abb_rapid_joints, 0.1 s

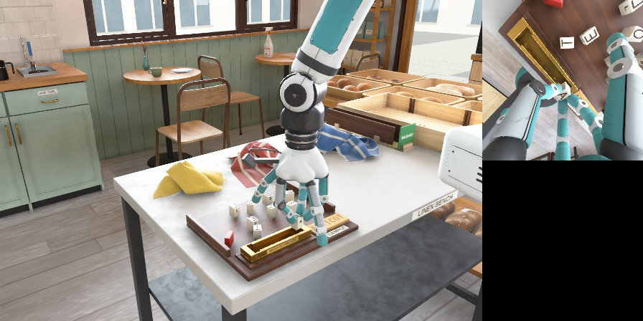R joints -43 38 117 0 25 117, 395 309 74, 0 0 -100, 27 -96 0, 15, tips 0 -16 146, 99 -32 140, 9 13 146, -9 13 146, -98 -32 140. Torso joints 794. Base. Camera -239 643 489, 87 -30 -39, -33 -94 -2
MoveAbsJ [-42.6,37.8,117.1,0.2,25.2,116.9], vmax, fine, tool0;
g_MoveTo 15.2;
Set_thumb [0.0,-15.8,146.4];
Set_index [98.7,-31.7,139.9];
Set_middle [8.8,12.8,146.2];
Set_ring [-8.9,12.8,146.1];
Set_little [-98.4,-32.2,140.0];
Set_torso [794.2];
Set_base [0.0,0.0,0.0];

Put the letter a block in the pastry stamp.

g_MoveTo 0.3;
Set_thumb [0.0,-12.1,144.3];
Set_index [99.2,-32.5,139.4];
Set_middle [8.2,9.2,145.0];
Set_ring [-8.3,9.2,144.9];
Set_little [-98.4,-32.3,139.9];
